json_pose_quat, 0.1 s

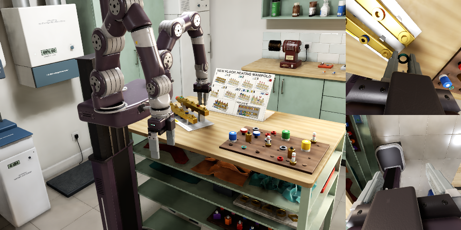R 330 -248 269, 0 0 -100, 0 -100 0, 94. L 127 529 149, 1 1 -100, 100 3 1, 24. Base. Camera 842 -1028 759, -48 80 -37, 87 49 -6
{"right": {"position": [0.330, -0.248, 0.269], "rotation": [0.000, -1.000, 0.000, 0.001], "gripper": 0.094}, "left": {"position": [0.127, 0.529, 0.149], "rotation": [0.001, 0.698, 0.717, 0.005], "gripper": 0.024}, "base": [0.000, 0.000, 0.000]}

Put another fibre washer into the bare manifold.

{"right": {"position": [0.329, -0.248, 0.269]}, "left": {"position": [0.084, 0.564, 0.150], "rotation": [-0.002, 0.675, 0.737, 0.001], "gripper": 0.000}}
